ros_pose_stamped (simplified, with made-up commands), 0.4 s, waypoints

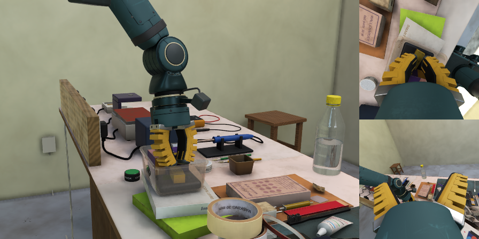R 462 -256 423, 88 46 -7, 46 -89 -7, 87. L 545 -66 103, 4 -26 -97, -96 -27 3, 12. Camera 347 -738 353, 28 93 -24, 96 -29 1
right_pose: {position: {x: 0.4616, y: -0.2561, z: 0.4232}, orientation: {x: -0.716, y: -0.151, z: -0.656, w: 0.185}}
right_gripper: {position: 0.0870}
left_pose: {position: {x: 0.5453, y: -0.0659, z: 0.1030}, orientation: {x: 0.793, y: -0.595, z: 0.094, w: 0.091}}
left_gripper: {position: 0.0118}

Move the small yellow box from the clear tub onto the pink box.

right_pose: {position: {x: 0.4614, y: -0.2563, z: 0.4233}, orientation: {x: -0.716, y: -0.150, z: -0.657, w: 0.185}}
left_pose: {position: {x: 0.5457, y: -0.0700, z: 0.0984}, orientation: {x: 0.681, y: -0.669, z: 0.211, w: 0.208}}
left_gripper: {position: 0.0300}
